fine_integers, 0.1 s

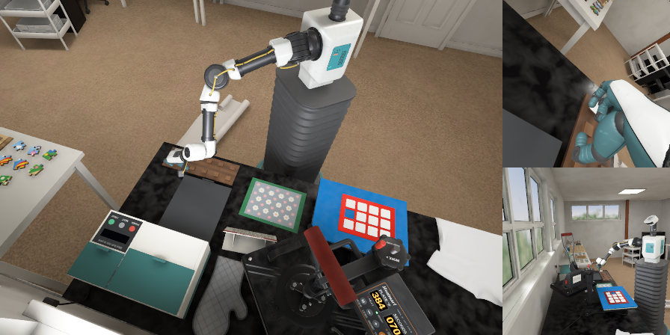R 46 -760 64, -14 3 -99, -66 -75 7, 28, tips 17 17 107, 17 77 108, 6 43 74, -10 41 66, -21 39 60. Base. Camera 819 -764 1124, -50 26 -83, 40 91 4
4573,-75955,6448,29036,-11096,-2155,2809,1651,1692,10708,1675,7671,10793,646,4331,7416,-952,4062,6588,-2147,3932,5956,0,0,0

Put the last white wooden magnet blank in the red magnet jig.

-580,-77555,5059,28804,-12183,-1147,2836,1644,1672,10712,1677,7680,10793,647,4332,7426,-952,4064,6600,-2129,3935,5961,-4,3,2
